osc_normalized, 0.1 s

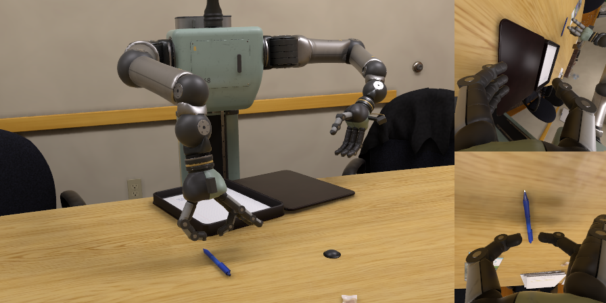R 750 -185 53, 20 9 -98, -18 98 5, 24, tips 0 -22 129, 23 101 130, 0 20 130, -23 102 130. L 364 311 139, 37 -73 -58, 26 -51 82, 77, tips 0 48 145, 23 -46 147, 0 -47 147, -23 -46 147. Camera 1687 -386 465, -94 24 -23, 26 97 -4

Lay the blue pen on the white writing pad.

[0.000, 0.000, 0.000, 0.000, 0.000, 0.000, 0.61, 0.000, 0.000, 0.000, 0.000, 0.000, 0.000, 0.000, 0.000, 0.000, 0.000, 0.000, 0.000, 0.000, 0.000, 0.000, 0.000, 0.000, 0.000, -0.22, 0.000, 0.000, 0.000, 0.000, 0.000, 0.000, 0.000, 0.000, 0.000, 0.000, 0.000, 0.000]
